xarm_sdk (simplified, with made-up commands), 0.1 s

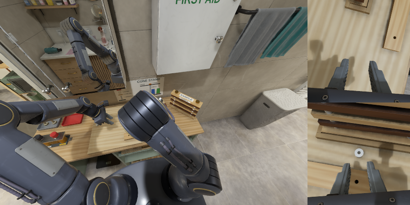R 397 -72 73, 55 15 -82, 26 -97 0, 27. L 458 196 133, 6 -38 -92, -98 -18 0, 34. Base. Camera 48 -14 743, 63 -13 -76, -20 -98 0
right.set_servo_cartesian([396.6, -72.3, 73.3, 180.0, -35.1, 15.2])
right.set_gripper_position(211)
left.set_servo_cartesian([458.2, 195.8, 133.2, 179.8, -22.6, -79.8])
left.set_gripper_position(263)
base.move(0.0, 0.0, 0.0)

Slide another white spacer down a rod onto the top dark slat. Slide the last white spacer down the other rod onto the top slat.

right.set_servo_cartesian([396.9, -72.7, 73.1, 179.9, -35.0, 15.3])
left.set_servo_cartesian([468.3, 248.4, 119.0, 179.9, -26.0, -78.3])
base.move(0.0, 0.1, 0.0)
